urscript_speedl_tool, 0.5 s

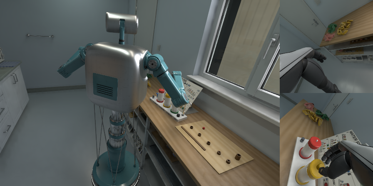R 326 547 1238, 0 100 1, 12 -1 99, 20, tips 15 30 124, 24 64 125, 6 64 126. L -442 460 1457, 0 100 0, -38 0 -92, 96, tips 15 12 123, 21 -106 124, 4 -106 125. Base. Camera 741, 4 43 90, 100 -8 0

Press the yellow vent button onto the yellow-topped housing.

speedl(in_tool([0.000, 0.000, -0.001, 0.00, 0.00, 0.00]), a=5) # right
rq_move(245) # right
set_thumb([0.000, 0.015, 0.000]) # right
set_index([0.001, -0.018, 0.000]) # right
set_middle([0.000, -0.021, 0.000]) # right
speedl(in_tool([0.000, 0.000, 0.000, 0.00, 0.00, 0.00]), a=5) # left
rq_move(0) # left
set_thumb([0.000, 0.000, 0.000]) # left
set_index([0.000, 0.000, 0.000]) # left
set_middle([0.000, 0.000, 0.000]) # left
set_base([0.000, 0.000, 0.000])
